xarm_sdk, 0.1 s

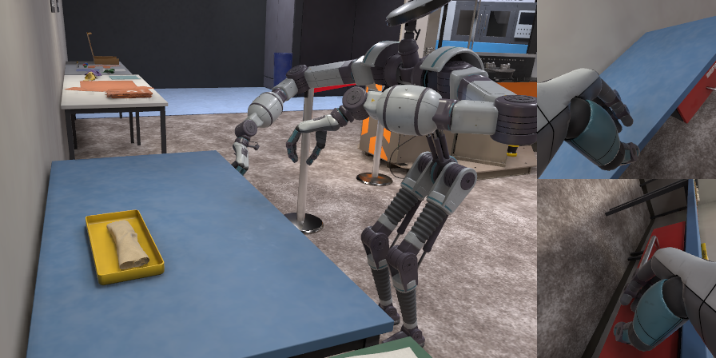R 731 -354 747, 58 -7 -81, 1 100 -9, 28, tips 21 34 153, 30 82 154, 7 82 154. L 646 193 1007, 20 -9 -98, -88 42 -22, 28, tips 21 -34 154, 30 -82 154, 6 -82 155. Base. Camera 1310 1504 1433, -36 -87 -33, -93 37 4
right.set_servo_cartesian([731.0, -354.5, 747.3, -174.0, 35.1, -176.9])
right.set_gripper_position(200)
right.move_thumb(21.4, 33.5, 152.8)
right.move_index(30.1, 82.3, 154.3)
right.move_middle(6.6, 81.5, 153.8)
left.set_servo_cartesian([645.9, 193.5, 1006.5, -167.5, 0.0, -115.3])
left.set_gripper_position(202)
left.move_thumb(21.2, -33.6, 153.6)
left.move_index(29.6, -82.3, 154.5)
left.move_middle(5.6, -82.2, 154.9)
base.move(0.0, 0.0, 0.0)

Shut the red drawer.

right.set_servo_cartesian([732.6, -355.5, 747.4, -173.9, 35.2, -177.0])
right.set_gripper_position(212)
right.move_thumb(21.4, 32.1, 152.8)
right.move_index(30.1, 83.8, 154.3)
right.move_middle(5.6, 84.2, 154.9)
left.set_servo_cartesian([646.2, 193.5, 1006.4, -167.5, 0.0, -115.3])
left.set_gripper_position(201)
left.move_thumb(21.2, -33.7, 153.6)
left.move_index(29.5, -82.5, 155.1)
left.move_middle(5.6, -82.6, 154.7)
base.move(-0.1, 0.0, 0.0)
